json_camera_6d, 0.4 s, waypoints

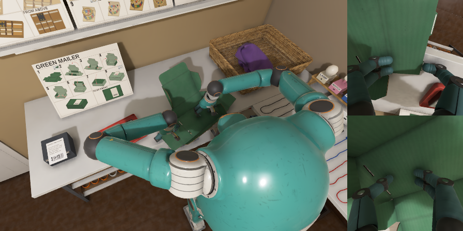R 166 -18 1122, -10 45 89, -93 27 -24, 44, tips 0 -35 144, 12 25 145, -12 28 146. L -38 98 1059, -7 36 93, -78 55 -28, 56, tips 0 42 130, 12 -31 131, -12 -31 131. Base. Camera 936, 2 -56 -83
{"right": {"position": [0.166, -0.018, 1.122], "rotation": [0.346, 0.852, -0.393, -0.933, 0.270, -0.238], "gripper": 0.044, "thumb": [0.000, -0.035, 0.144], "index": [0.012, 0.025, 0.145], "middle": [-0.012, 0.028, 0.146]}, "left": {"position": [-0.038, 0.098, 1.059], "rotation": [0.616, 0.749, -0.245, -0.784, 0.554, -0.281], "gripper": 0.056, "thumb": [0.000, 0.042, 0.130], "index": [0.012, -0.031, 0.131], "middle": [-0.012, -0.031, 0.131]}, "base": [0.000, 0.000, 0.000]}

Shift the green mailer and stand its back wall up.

{"right": {"position": [0.165, -0.007, 1.133], "rotation": [0.344, 0.847, -0.406, -0.931, 0.252, -0.262], "gripper": 0.029, "thumb": [0.000, -0.030, 0.145], "index": [0.012, 0.028, 0.146], "middle": [-0.012, 0.028, 0.146]}, "left": {"position": [-0.031, 0.096, 1.067], "rotation": [0.616, 0.747, -0.248, -0.786, 0.566, -0.247], "gripper": 0.039, "thumb": [0.000, 0.022, 0.131], "index": [0.012, -0.031, 0.130], "middle": [-0.012, -0.031, 0.131]}, "base": [0.000, 0.000, 0.000]}
